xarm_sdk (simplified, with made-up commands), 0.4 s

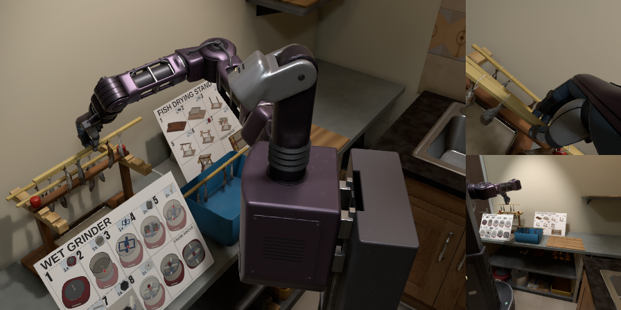R 537 -297 374, 1 0 -100, 87 -50 1, 5, tips 13 30 105, 20 48 106, 5 48 105, -8 35 47, -18 35 43. Base. Camera 58 624 1079, 11 -79 -60, -99 -14 1
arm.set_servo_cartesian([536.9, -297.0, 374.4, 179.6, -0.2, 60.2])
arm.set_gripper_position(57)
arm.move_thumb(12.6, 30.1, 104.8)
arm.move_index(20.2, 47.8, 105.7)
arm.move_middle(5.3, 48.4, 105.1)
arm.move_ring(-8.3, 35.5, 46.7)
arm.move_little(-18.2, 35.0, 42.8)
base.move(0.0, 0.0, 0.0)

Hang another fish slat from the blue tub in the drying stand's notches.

arm.set_servo_cartesian([554.8, -288.3, 287.1, 179.7, -0.3, 59.2])
arm.set_gripper_position(0)
arm.move_thumb(14.5, 42.7, 100.5)
arm.move_index(18.5, 40.6, 102.9)
arm.move_middle(5.2, 43.4, 103.1)
arm.move_ring(-8.4, 35.6, 46.4)
arm.move_little(-17.8, 34.6, 43.1)
